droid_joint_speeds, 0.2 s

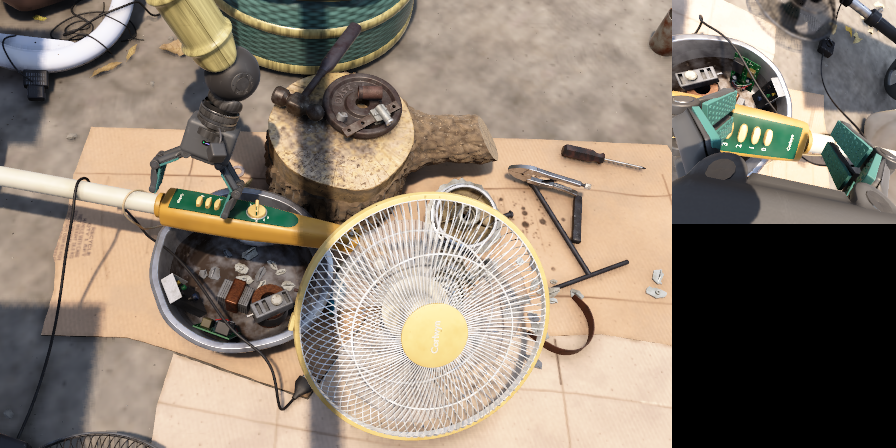R joints 93 15 28 92 44 51 -57, 797 -206 257, 51 -32 -80, -25 -94 22, 112. Torso joints 317. Camera 1422 -56 1250, -51 8 -86, 3 100 8

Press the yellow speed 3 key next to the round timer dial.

[0.00, 0.00, 0.00, 0.00, 0.00, 0.00, 0.00, 0.00, -0.001]
